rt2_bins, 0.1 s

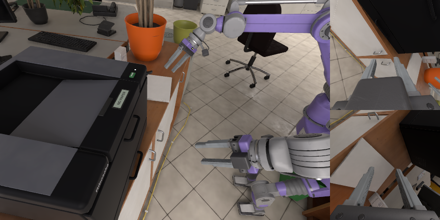R 707 -217 184, 56 29 -78, 57 55 62, 51. L 585 219 196, 67 -29 -68, 47 -55 69, 41. Camera 708 467 620, 0 -68 -73, -99 -9 8

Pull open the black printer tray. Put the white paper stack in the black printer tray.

0 134 123 126 136 123 118 92 137 127 122 120 121 138 137
